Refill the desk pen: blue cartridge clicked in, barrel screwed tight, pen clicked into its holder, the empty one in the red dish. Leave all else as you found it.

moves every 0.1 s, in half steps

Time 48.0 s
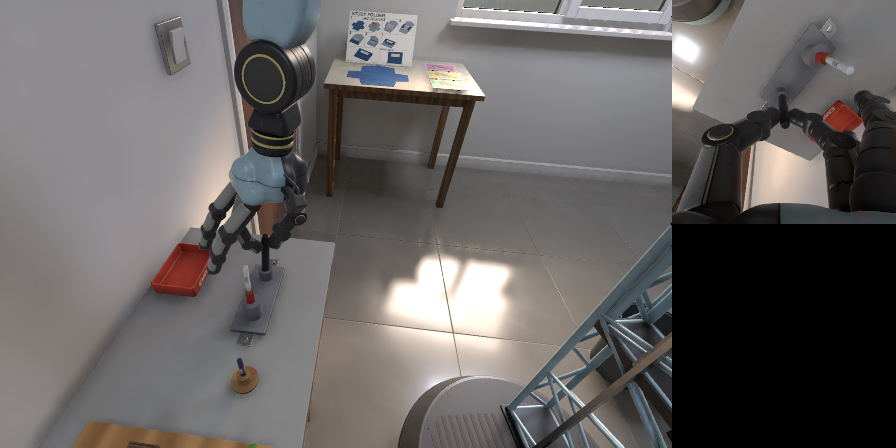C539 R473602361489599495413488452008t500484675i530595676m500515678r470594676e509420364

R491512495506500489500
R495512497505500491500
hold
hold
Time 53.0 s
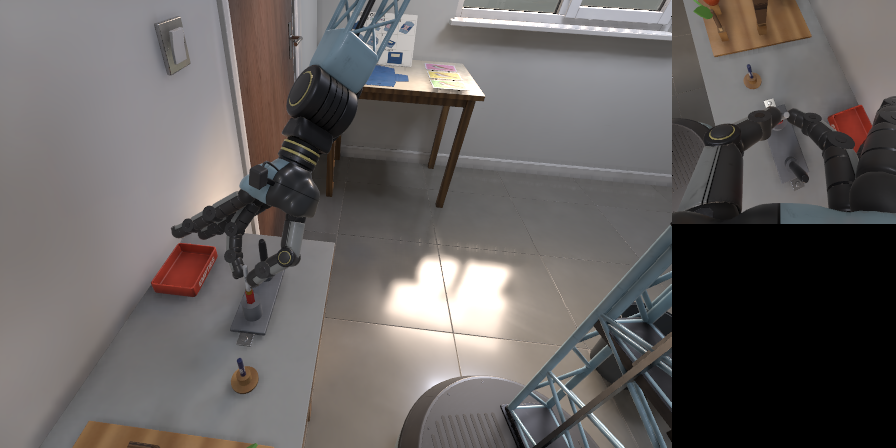C539 R470599341463574444412491547004t500485676i530620661m500513678r470620661e553456423

Rt500512496i500495504m500487494r500496503
Rt500510496i500494505m500487494r500494505
R500494500i500495504r500495503
R500490500i500496503r500497502
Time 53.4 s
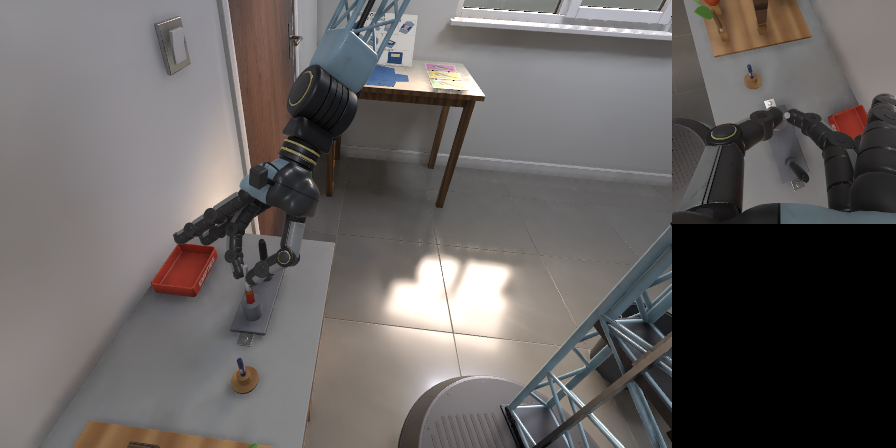C539 R470598341463574444412491547002t500487675i530612668m500513678r470610668e553456423

R500486500r500497502
R500482500i500497502r500493504
R500478500r500495503
R500476500r500496502
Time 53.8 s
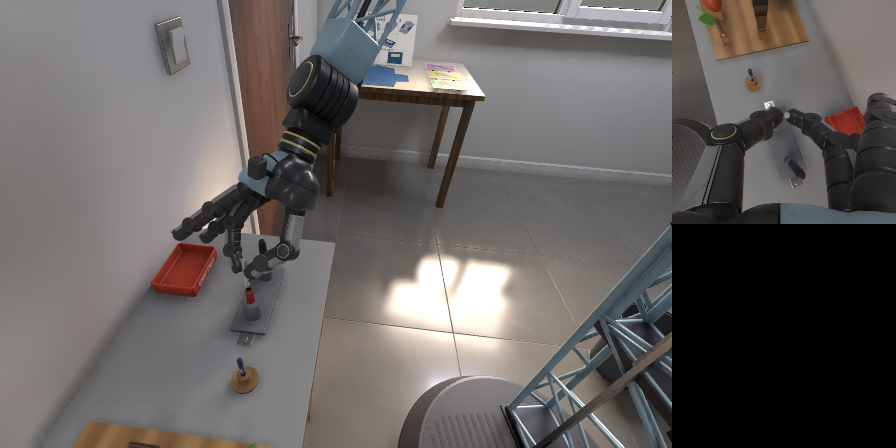C539 R470595341463574444412491547002t500487675i530608670m500512677r470605672e553453423

R500482500i500499500m500487494r500495502
hold
Ri500497501r500495503
Ri500494503r500494503
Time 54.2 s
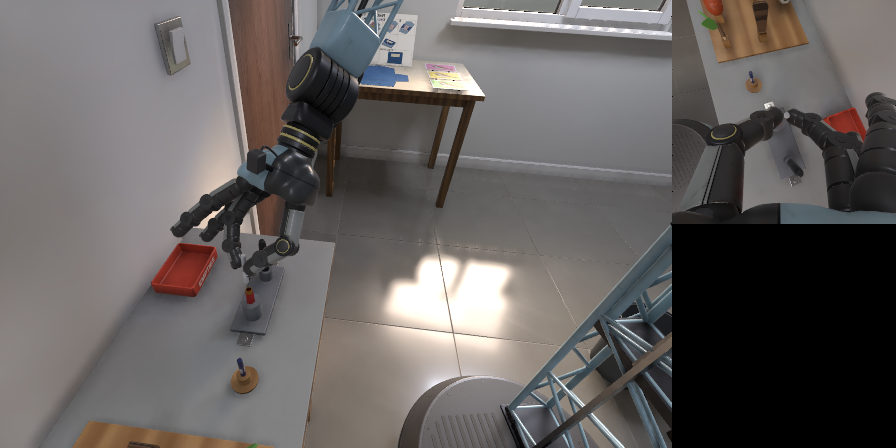C539 R470593341463574444412491547002t500487675i530605671m500512677r470599674e553450423

Ri500493504r500495502
Ri500493504r500498501
Ri500495503r500499500
hold
hold
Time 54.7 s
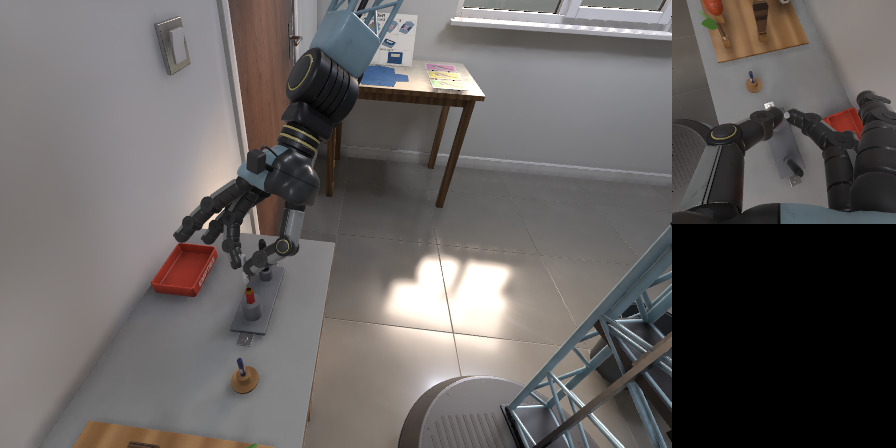C539 R470593341463574444412491547002t500487675i530598676m500512677r470595676e553451423

R493498505502510500500
R483498511502524498500
R472504518503540495500
R463512524505554495500
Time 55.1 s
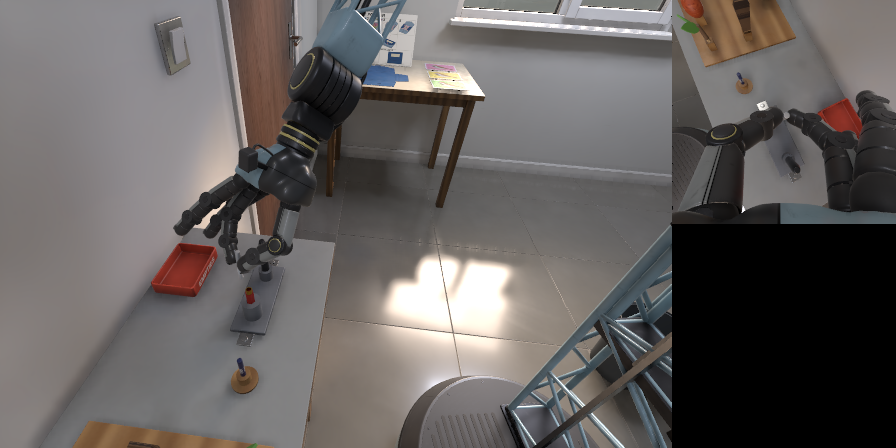C539 R467593344456576451420492559002t500487675i530597676m500512677r470595676e555452424

R453516527507562495500e518556515
R452518529507566495500e514566510
R450520532505568493500e504576501
R450524530505568493500
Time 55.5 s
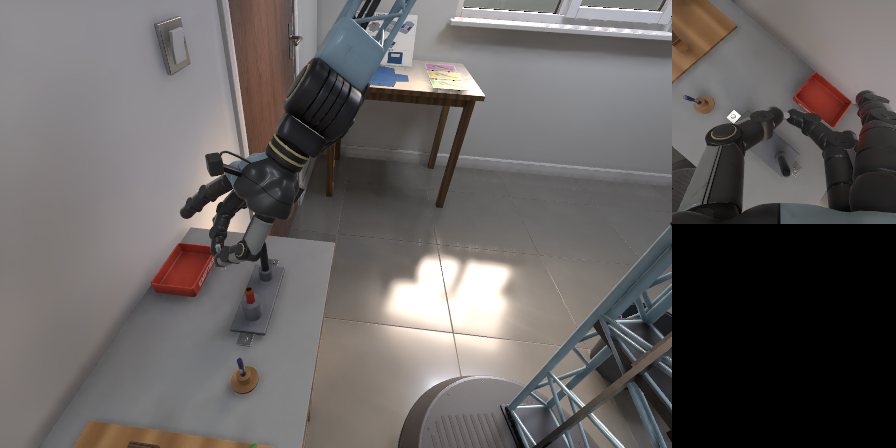C539 R457598350444580477453492588002t500487675i530597676m500512677r470595676e556463425

R446520530505568493500
R447526528505566493500
R447526528503566493500e459570466
R451528525501562494500e458568462
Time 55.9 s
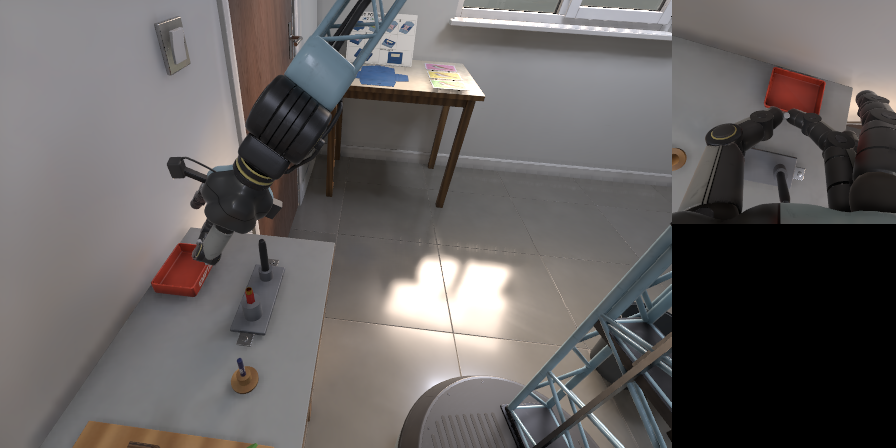C539 R446602357445583505496492600002t500487675i530597676m500512677r470595676e550476420

R463526522501550494500e463554465
R472520514501534496500e469538470
R485512506502518498500
hold
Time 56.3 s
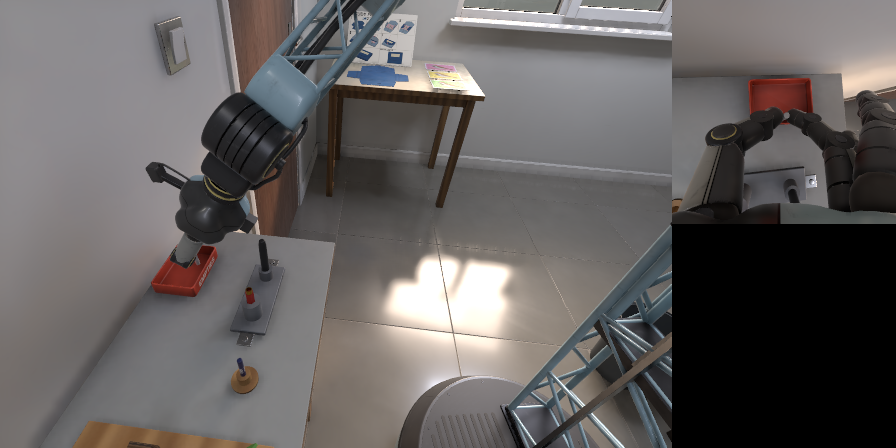C539 R440607360451585518521492597002t500487675i530597676m500512677r470595676e545484415

hold
hold
hold
R498516502t500507497i500501499m500489495
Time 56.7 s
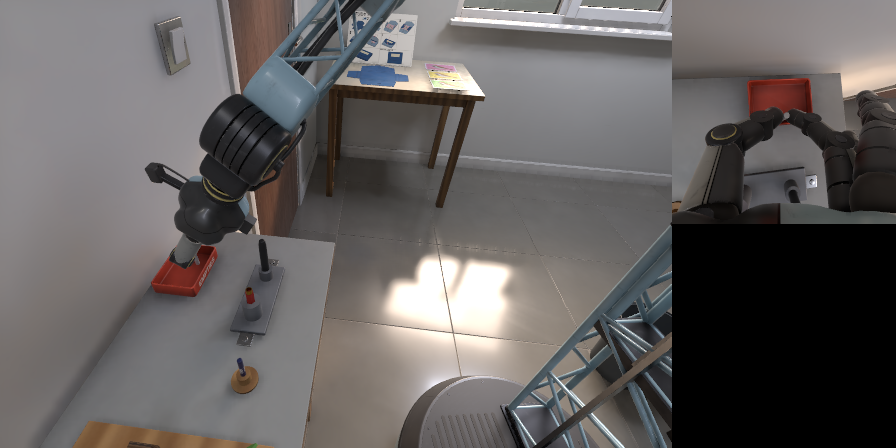C539 R440607360451585519522491597002t500487675i530597676m500512677r470595676e544485415

R496532503t500505498m500492497
R496542503t500504499m500494498r500501500
R494536501t500503499i500502499m500495498r500504498
R488526504t500502499i500505497m500496499r500508496
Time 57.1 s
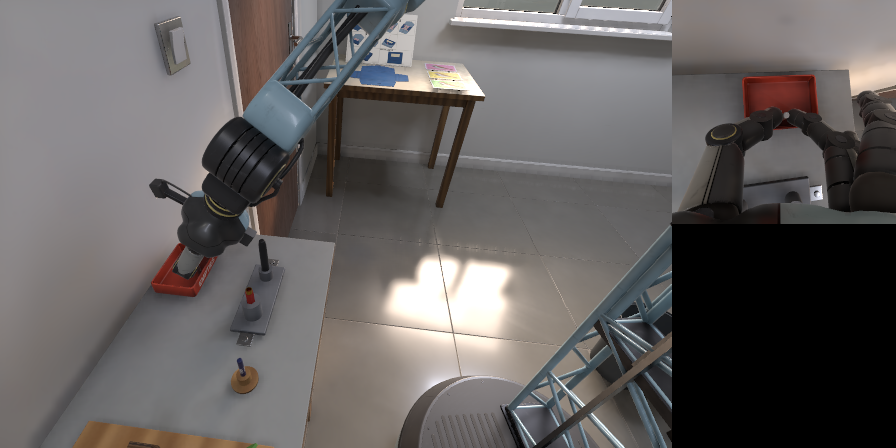C539 R439614361451585519522491597003t500486676i530598675m500513678r470597675e543489413

R481514505t500502499i500509495m500497499r500511494
R477510507i500510494m500498499r500511494e493512491
R477512505t500501500i500510494r500510494
R479516505i500509494r500508495
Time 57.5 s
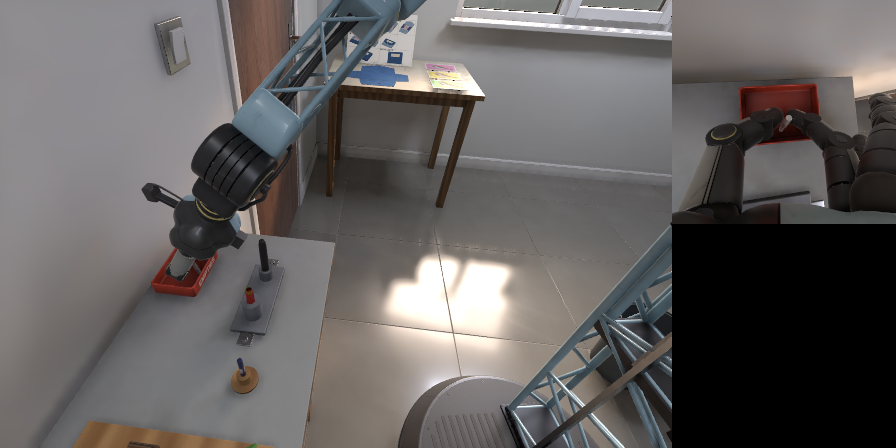C539 R435617362451585519522491597001t500487675i530610668m500512677r470610668e542491411

R482516503i500507495m500500501r500507495
R490512501i500505496r500506496
Rt500502500i500511491m500500501r500512491
Rt500504500m500496500
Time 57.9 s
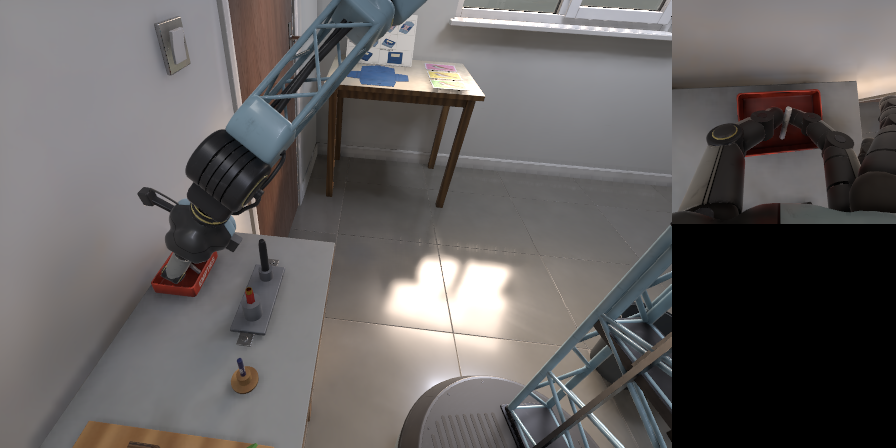C539 R433619363451585519522491597000t500488675i530620660m500512678r470622660e540493409

Rm500495500
Rm500495500
Rt500499500m500498500
Rt500492501m500506500
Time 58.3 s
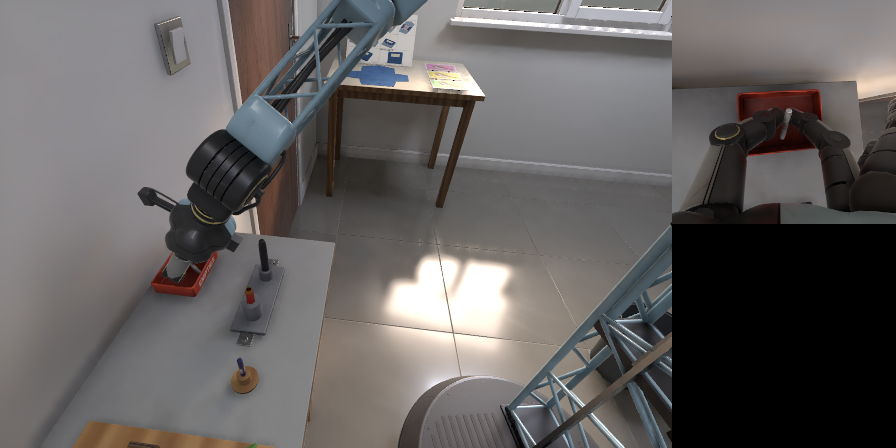C539 R433619363451585519522491597000t500489676i530624657m500510679r470624658e540493409

Rt500484500m500514499
Rt500483500m500516500
R500488500m500512500
R500468500
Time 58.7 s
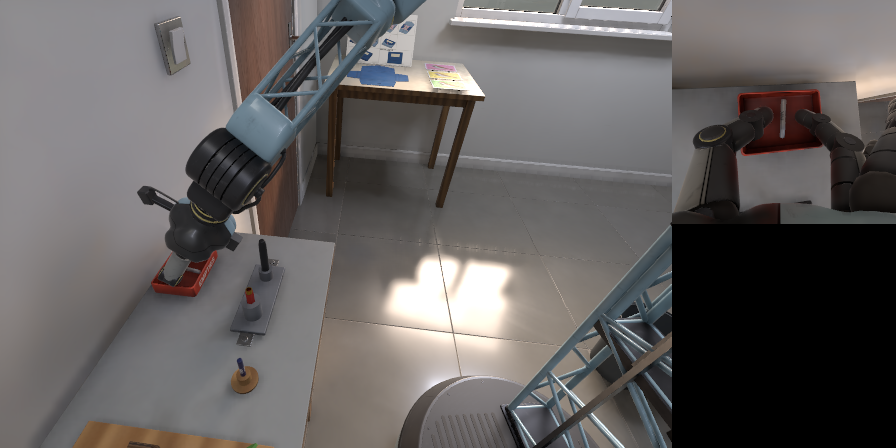C539 R433618362451585519522491597029t500473676i530624657m500525678r470624658e540492409

R503450495
R510444486500502502500e506470513
R524440468501504504500e510476515
R542436443501508504500e508482511
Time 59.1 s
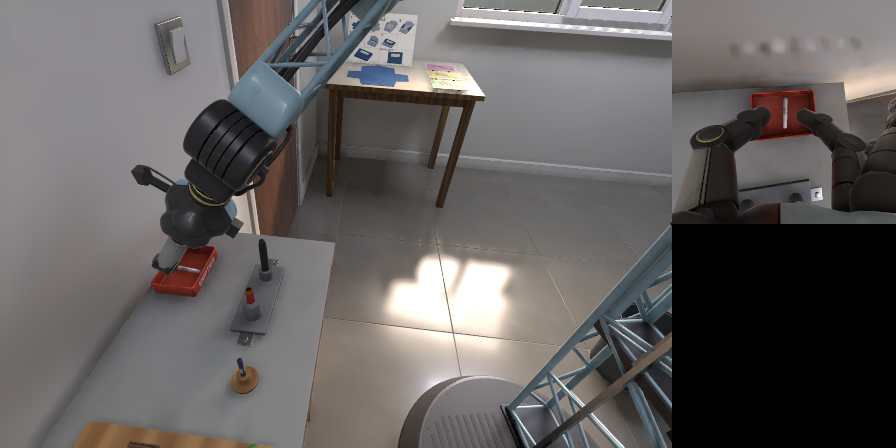C539 R436606358450584520524491597032t500471676i530624657m500527678r470624658e541486412

R557432421503510506500e503488506
R568438409503512508500e495500497
R575446402503514508500e488512488
R576456398503514508500e478526475
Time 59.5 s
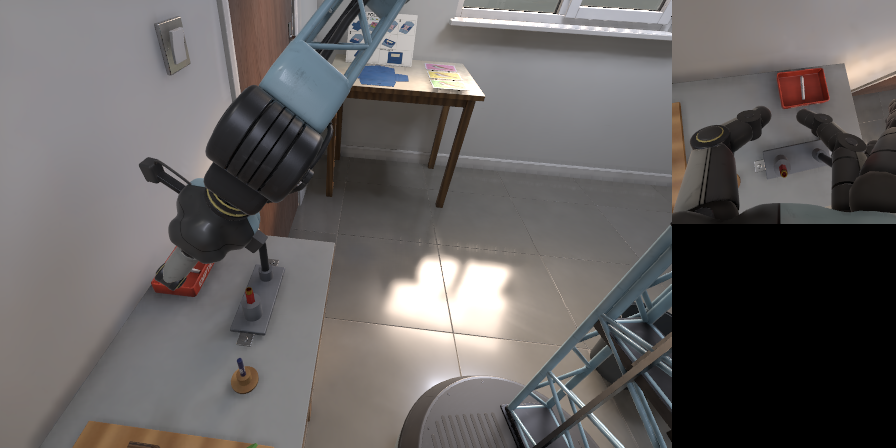C539 R450593341447581526533492594032t500471676i530624657m500527678r470624658e541485412

R577466394505514509500e468536464
R579480391505514509500e458548450
R576498398505514509500e457558442
R568518409505512507500e443540429
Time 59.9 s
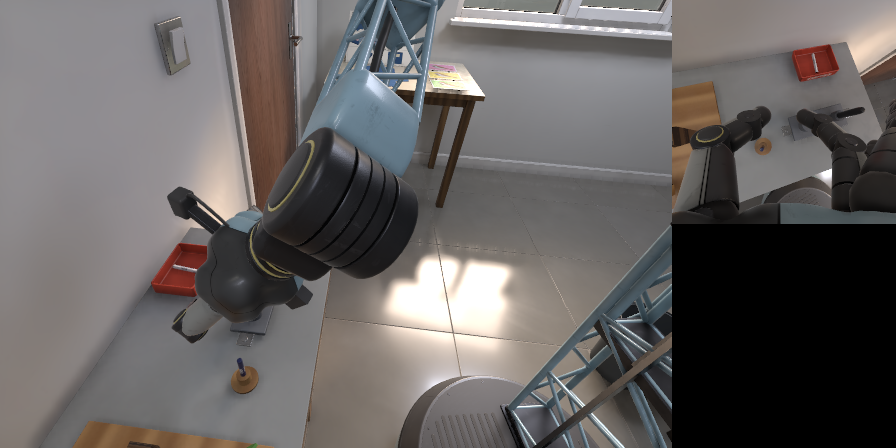C539 R465590320445577533542491591032t500471676i530624657m500527678r470624658e535494404

R554540425505510505500e428510420
R538558444503508504500e428496420
R525566464502506502500e446502435
R516562484e460498449
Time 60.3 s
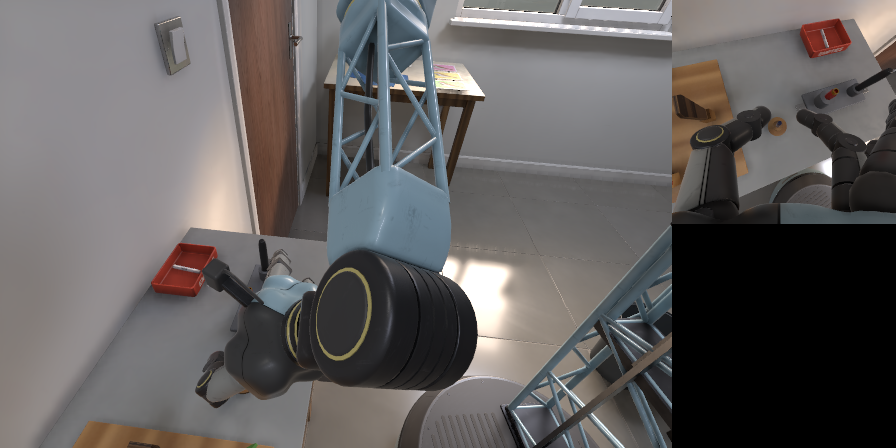C539 R473601311444574537546491588032t500471676i530624657m500527678r470624658e522496389

R507544493e473494466
Re486492484
hold
R500498502
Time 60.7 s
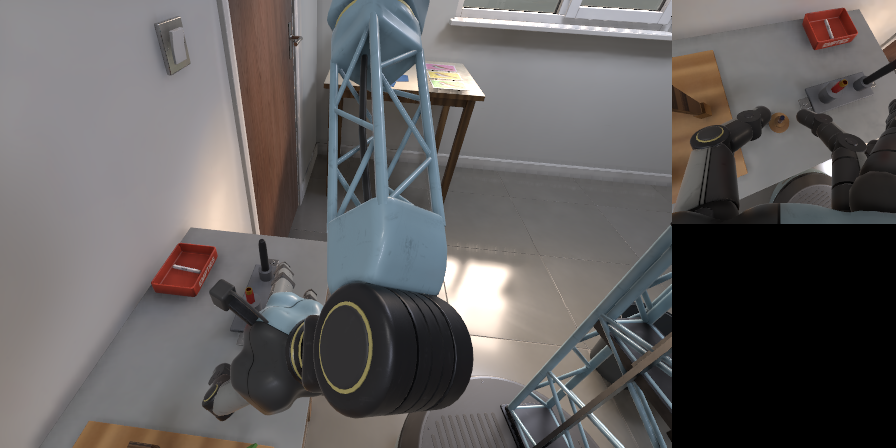C539 R473605310445575537546491588032t500471676i530624657m500527678r470624658e518495384

hold
hold
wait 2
R500518500t500504500m500496500
R498534502t500506500m500494500
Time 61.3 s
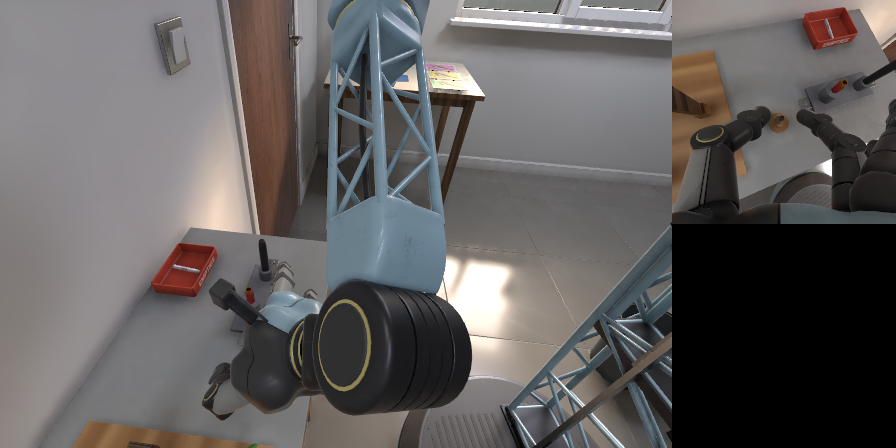C539 R473606310445575537546491588031t500472676i530624657m500526678r470624658e518495384

R500544502
R500540500t500506500m500494500e491508481
R502526498t500506500m500494500e482492476
Rt500506500m500494500e479476481
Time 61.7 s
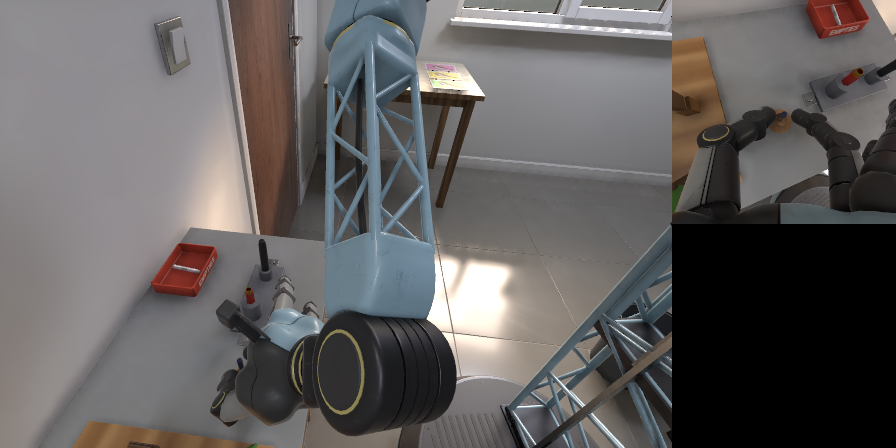C539 R473614310445575537546491588017t500479676i530624657m500519678r470624658e517497381

R500500500498500500500t500506500m500494500
Rt500506500m500494500
Rt500506500m500494500
Rt500506500m500494500
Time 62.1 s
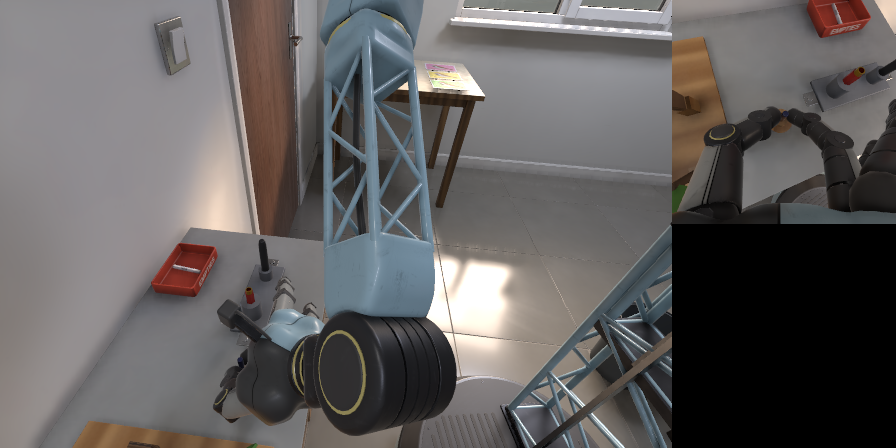C539 R473614311444575536546491588005t500485676i530624657m500513679r470624658e516495380

Rt500503498i500499501m500494497
Rt500506497i500496504m500488494r500497502
Rt500510494i500493506m500482490r500493506
Rt500511495i500492506r500491508
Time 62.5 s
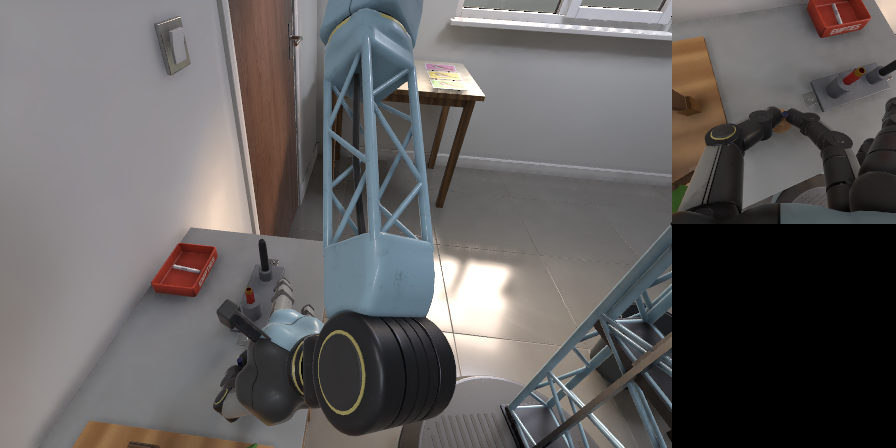C539 R473614311445575536546491588002t500486676i530621660m500511678r470619662e516495380

Rt500512495i500492506m500482492r500493506
R500498500i500492506r500494504
R500484500i500492505r500495503
R500468500i500492505r500497502
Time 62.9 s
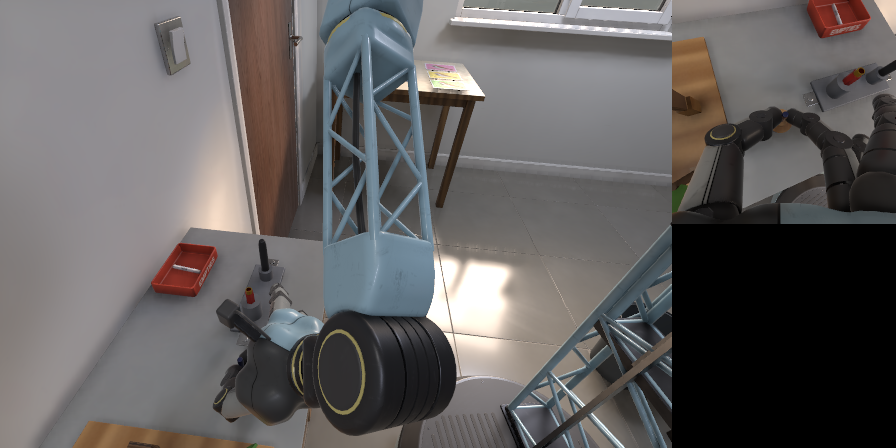C539 R473613310445575536546491588002t500486676i530611667m500511678r470607671e516495380

R500458502i500492505
R501458508500502500500i500492505r500503498
R498458525502506500500i500492505
R497458547502510500500i500492504
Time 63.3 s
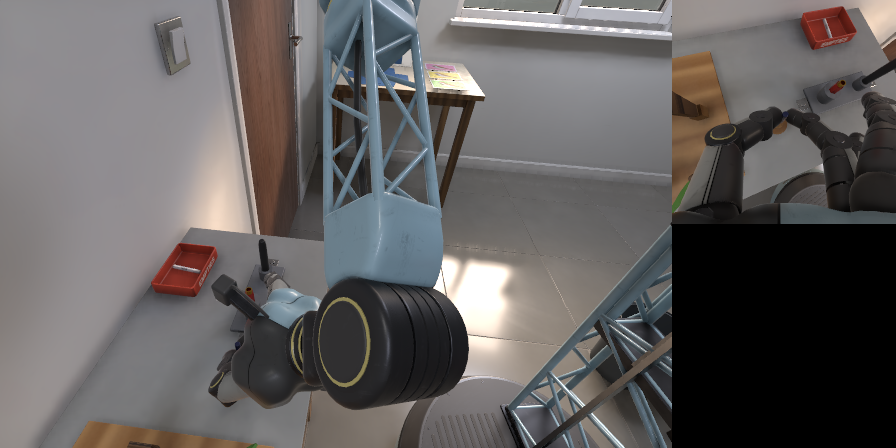C539 R473605312445575537548491587001t500486675i530601673m500511678r470605672e516488383

R495456574500512500500
R495458590500516500500e536454564
R493466592500516500500e539464559
R494476580500514500500e536472549
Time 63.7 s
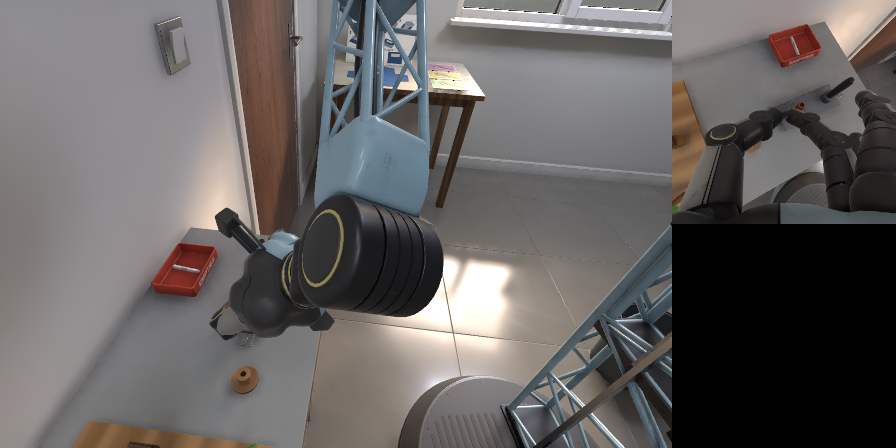C539 R472596329449575543556491582001t500486675i530596676m500511678r470605672e522480394

R497488559500512500500e525482533
R498498539e517494520
R499504518502504500500
hold
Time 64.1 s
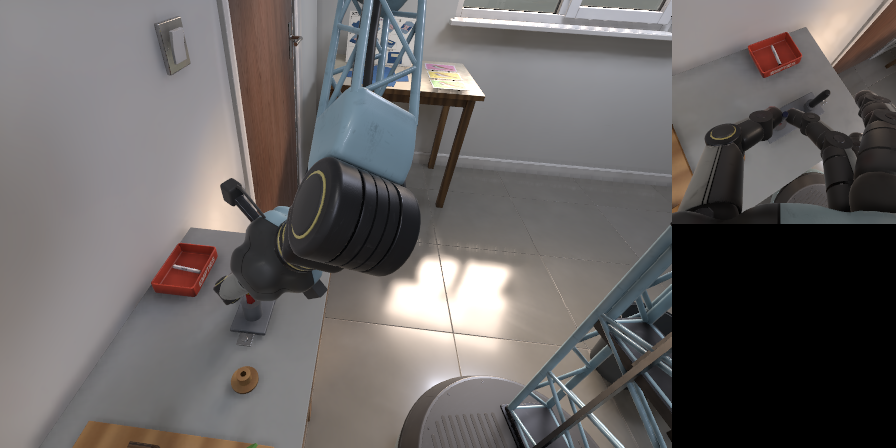C539 R471595338452575546561491579001t500486675i530596676m500511678r470605672e526478400

hold
hold
hold
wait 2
R498502498
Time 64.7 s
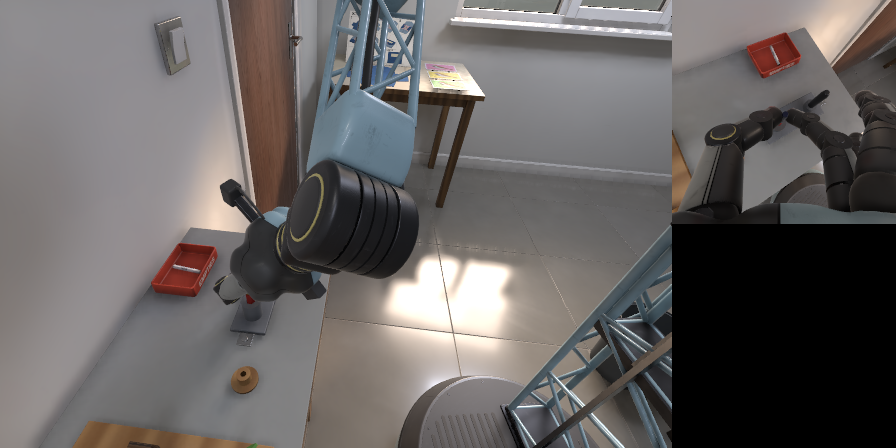C539 R471595338452574546561491579001t500486675i530596676m500511678r470605672e526478399

R496504499
R496506499
R498506500
R498508500
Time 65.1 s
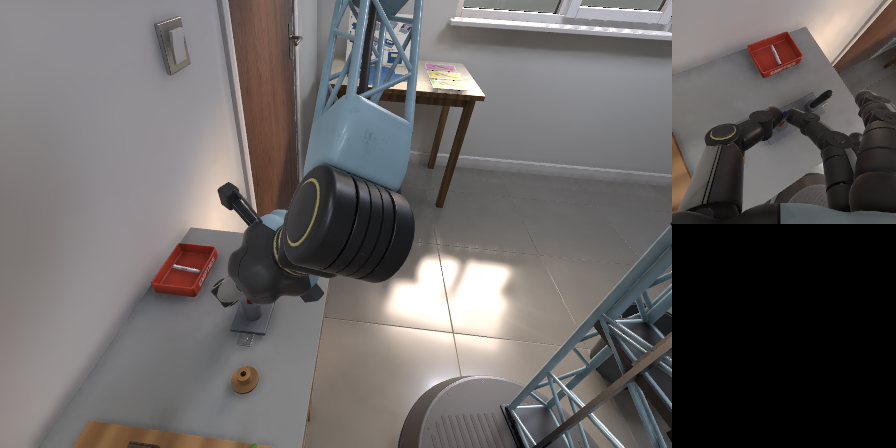C539 R470597338452574546561491579001t500486675i530596676m500511678r470605672e525479399

R500508502
R500508500
R500508500
hold
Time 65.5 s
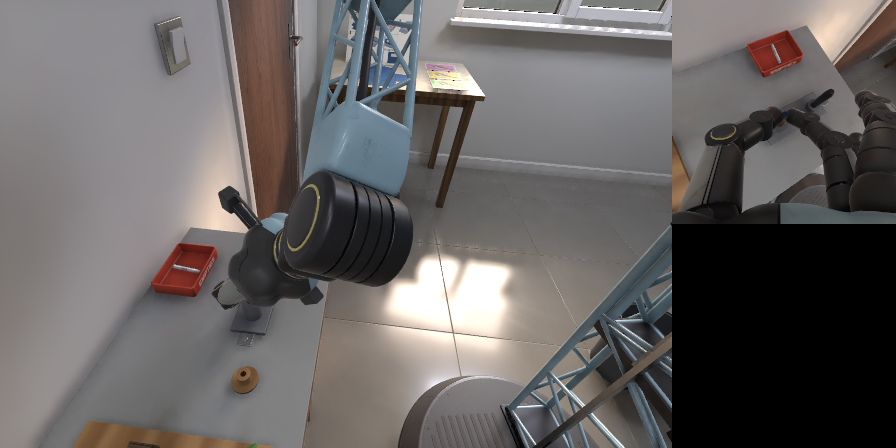C539 R470598338452574546561491579001t500486675i530596676m500511678r470605672e525479398

hold
hold
R500508502
R500512502
R502516500
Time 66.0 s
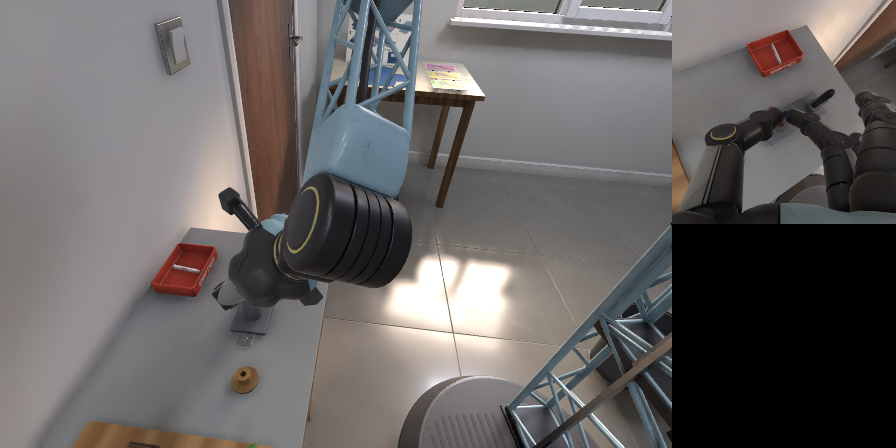C539 R470598338452574546561491579001t500486675i530596676m500511678r470605672e525480398

R502516500
R500514500
R500508502498500500500
R500506502
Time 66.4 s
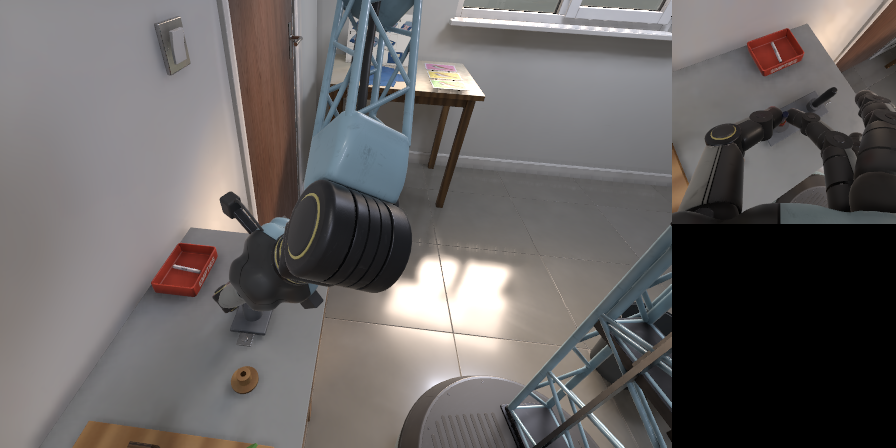C539 R470599338451574546561491579001t500487675i530596676m500511678r470605672e525481398

R500504502
R500500500
hold
R500500500
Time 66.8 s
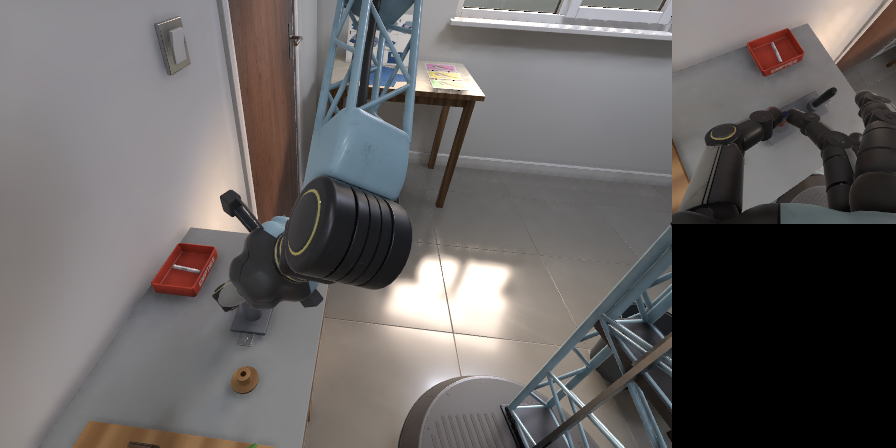C539 R470599338451574546561492579001t500486675i530596676m500511678r470605672e525480398

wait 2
Rt500509496i500498501m500484493
Rt500507497m500488495
Rt500505498m500491496
Rt500504499i500502499m500492497r500504497
R500498500t500503499i500506497m500494498r500506496
Rt500502499i500510495m500495498r500508494
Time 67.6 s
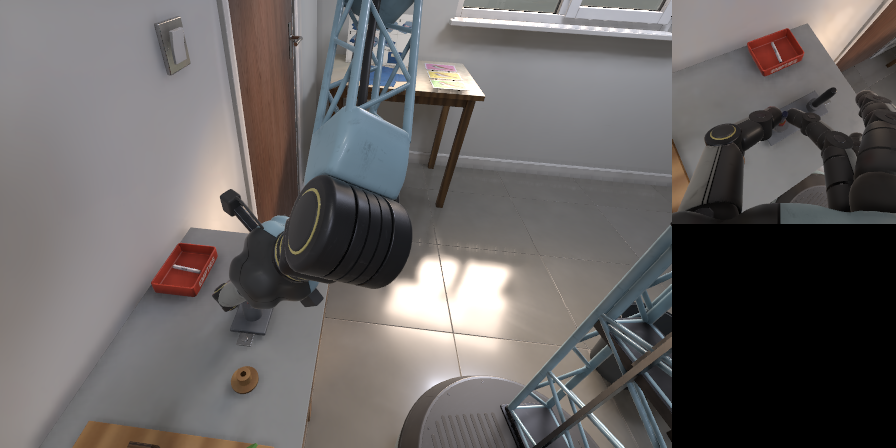C539 R470599338451575546561491579003t500486676i530598675m500512678r470606671e525480398

R500498500i500511494r500510493
R500496500t500502499i500511494m500496498r500509493
Ri500510494m500496499r500509493
Ri500508495r500508494
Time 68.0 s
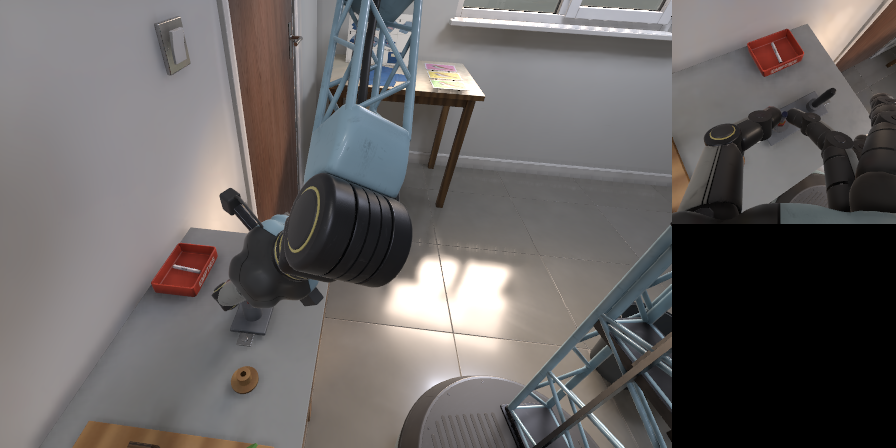C539 R470599338451575546561491579004t500485676i530611667m500512678r470612667e525480398

Ri500506496m500496499r500508494
Ri500505496r500507494
Rt500502500
Ri500503498r500503497
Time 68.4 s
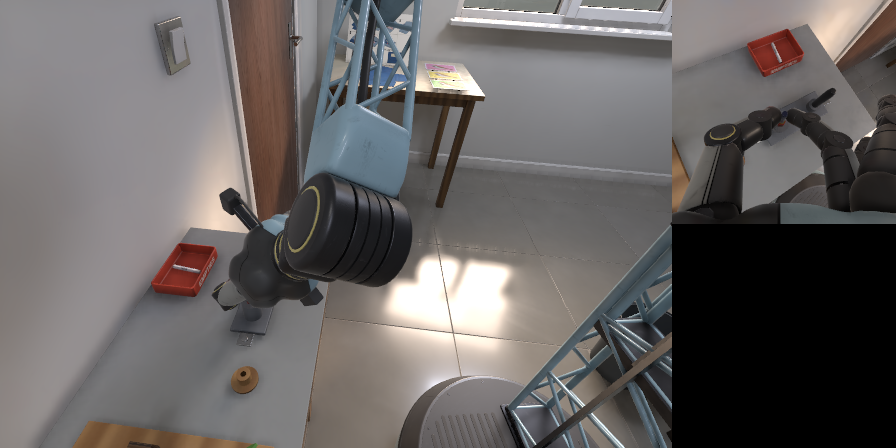C539 R470599338451575546561491579004t500485676i530617663m500512679r470617664e525480398

Ri500502498m500497499
Ri500501499
Ri500502498
Rt500501499i500504496m500498499r500503498
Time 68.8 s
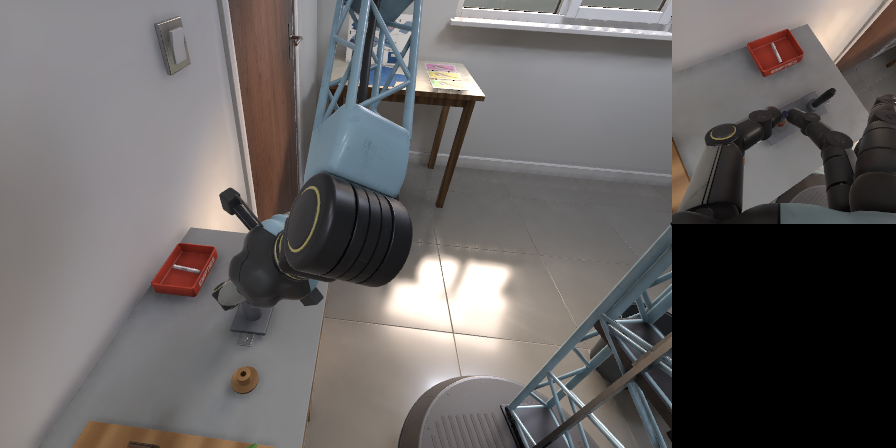C539 R470598338451575546561491579004t500485677i530616664m500512679r470616664e525480398

Rt500499500i500504497m500499500r500501500
Rm500501500
Rt500499500r500499501
R502490500t500499500m500501500
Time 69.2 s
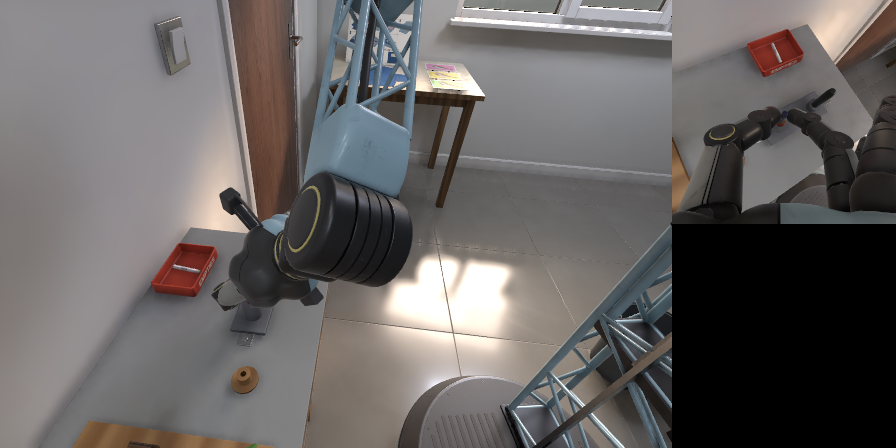C539 R470598338451575546561491579007t500484677i530619662m500514679r470616664e525480398

R502472500t500498500m500502500
R501456504500500498500t500495500i500501499m500505500e506468513
R499450508497500492500t500493499i500503497m500508499r500504496e513458522
R501456520491498483500t500491499i500504496m500510499r500506495e525444535
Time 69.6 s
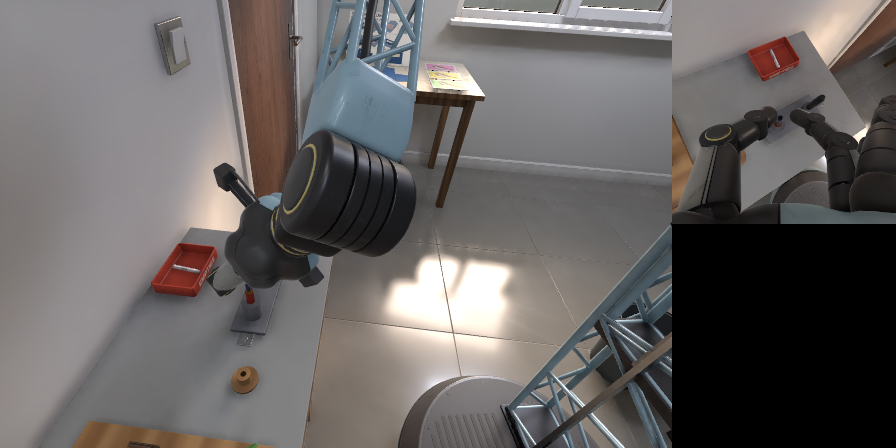C539 R470590339454577544560491579017t500478676i530618663m500519678r470618663e527474401

R499466536484496472500t500490499m500510499r500507494e541432548
R500480553476494461500t500491500m500509500
R501494561469492454500i500508493r500502498
R501506563467490452500
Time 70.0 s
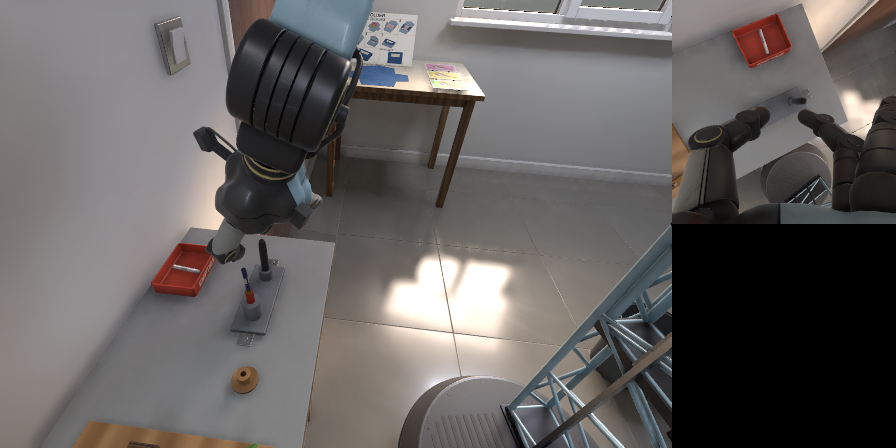C539 R471587349475592529554488583036t500469676i530621660m500529678r470623659e536460411

R499516561465488455500i500505496r500502498
R497524559465488457500r500503497
R496532545471492466500e532534526
R498532531478494477500
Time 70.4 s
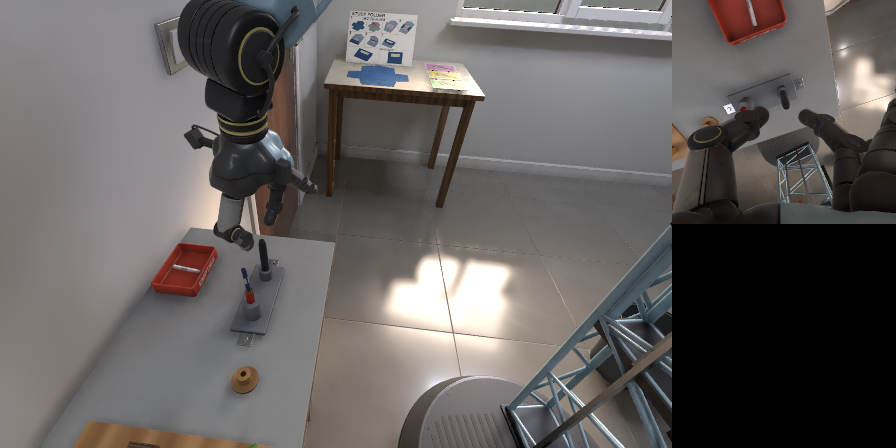C539 R471593359499600508545493589038t500468676i530624658m500530678r470622659e543458417

R502524514i500501499r500504496
R501510506497500496500
hold
R500500500500500500500
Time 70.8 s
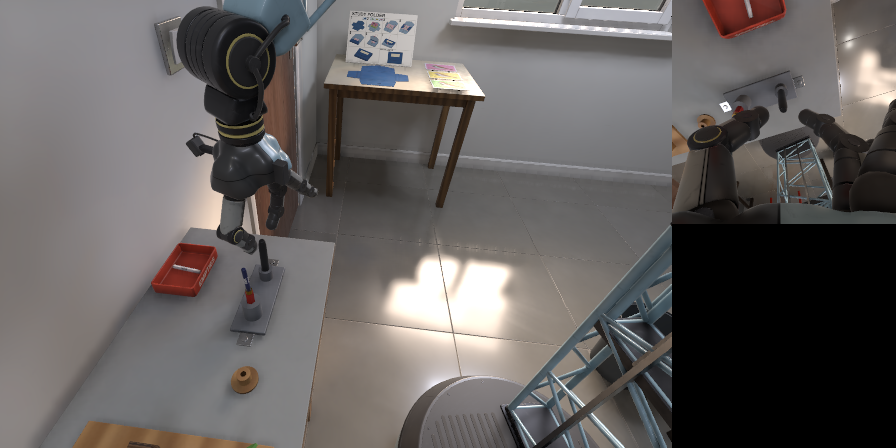C539 R472595360503600506545494589038t500468676i530625657m500530678r470622659e545462418

hold
hold
hold
R500518500t500502500m500498500r500503497
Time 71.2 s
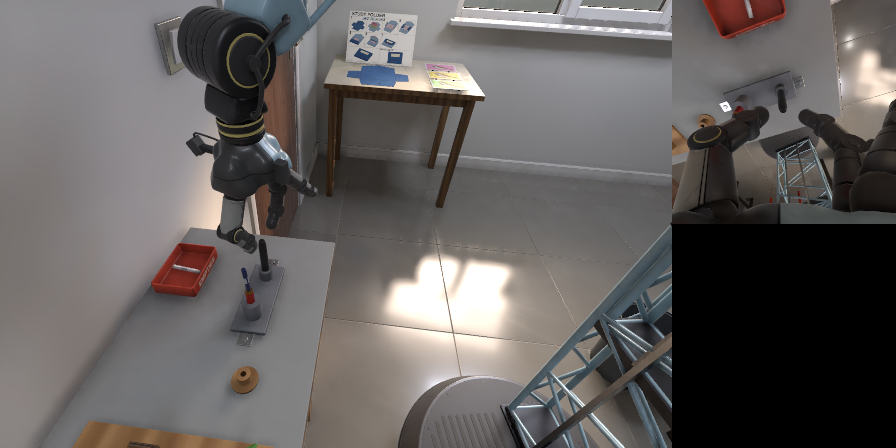C539 R471595360502600506544494589038t500468676i530625657m500529678r470622659e545462418

R500538500t500505500m500495500
R500550500t500505500m500495500
R498544498t500505500m500495500r500503497
R500528500t500505500m500495500
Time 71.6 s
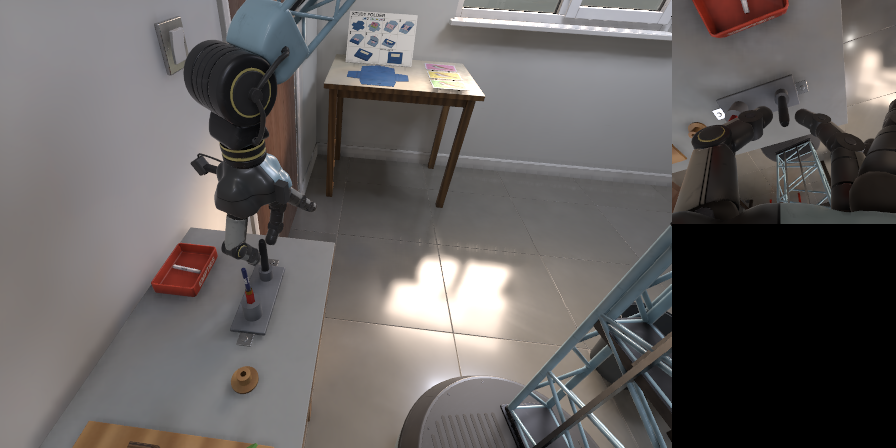C539 R471604360503600506544494589027t500474676i530625657m500524678r470621660e543468416

Rt500505500m500495500
R500500500t500505500m500495500
Rt500505500m500495500
Rt500505500m500495500
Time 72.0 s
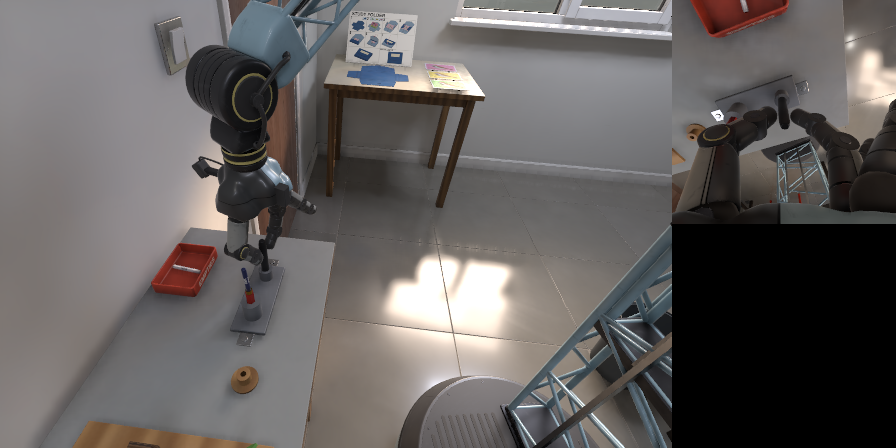C539 R471604360502600506544494589015t500479676i530625657m500518678r470621661e543468416

Rt500505500m500495500
Rt500505500m500495500
Rt500501500i500499500m500497499
Rt500503498i500497503m500493497r500502498
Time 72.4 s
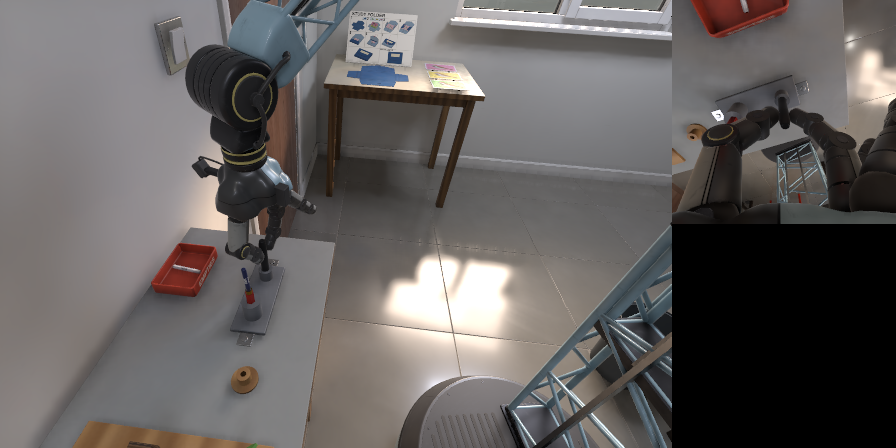C539 R471604360502600506544494589011t500482676i530624657m500516679r470621661e543468416

Rt500506497i500493506m500489495r500498502
Rt500508497i500493506m500488495r500494505
R500496500i500492506r500493506
R500482500i500492506r500492506
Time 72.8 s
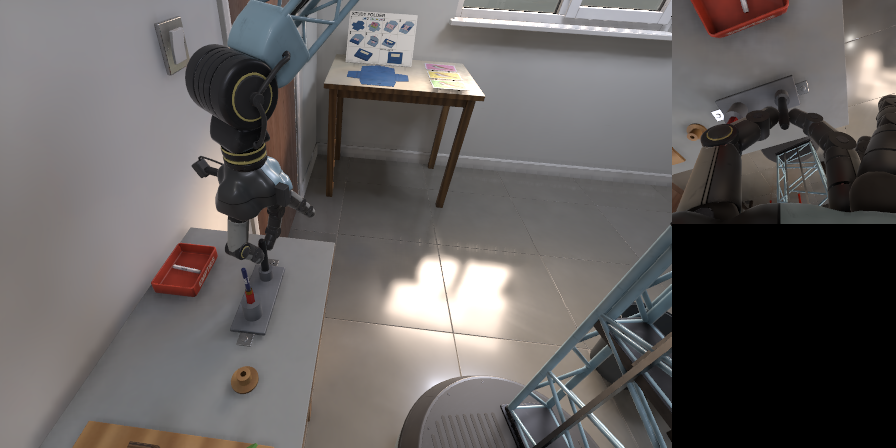C539 R471604360502600506544494589009t500482676i530616664m500515678r470614666e543468416

R500464500i500492506r500494504e507478507
R502454498500498500500i500492505r500495503e509474507
R501454496500490498500i500492505r500496503e507472507
R499458490498474498500i500492505r500495503
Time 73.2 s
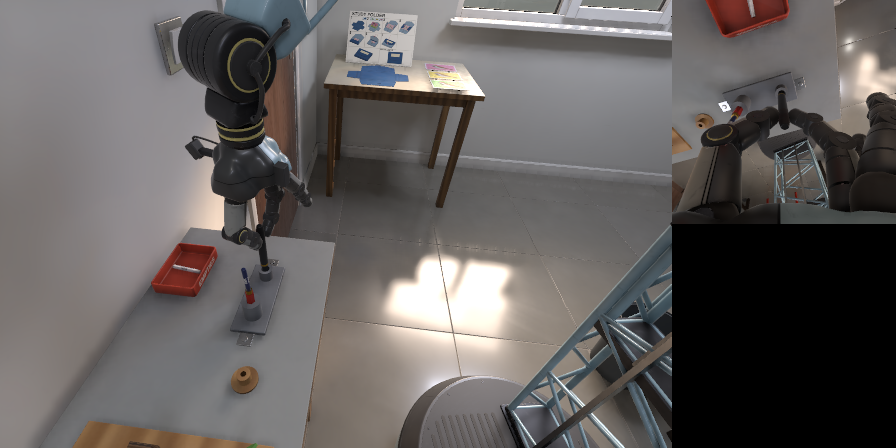C539 R471595360502600506540494591009t500482676i530606671m500515678r470608670e544463417

R499466482498456498500i500492505
R497458478498442500500r500499501
R497462476498434500500r500498501e495468497
R496462474498432498500e498472498
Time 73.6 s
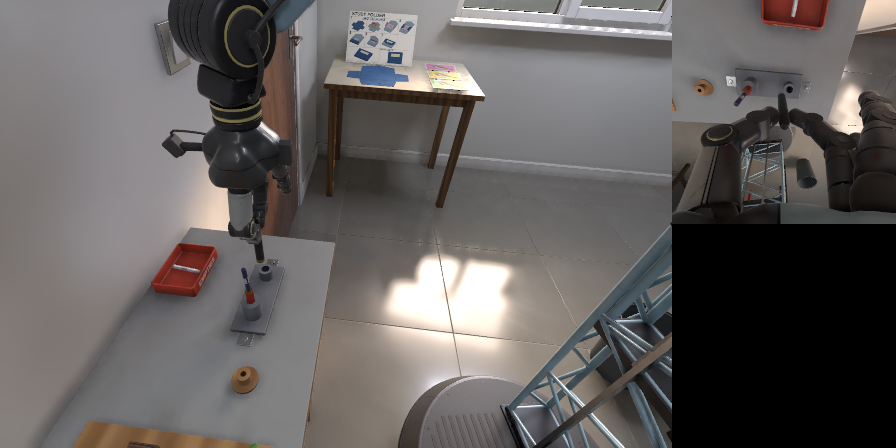C539 R471587355500600505500495600009t500482676i530599675m500515678r470604673e544456417

R496464474498432498500r500499500e495474495
R498468472498432500500r500499500e493474491
R496466472498432500500r500498501e497472496
R496466474498432500500r500496502e497474496
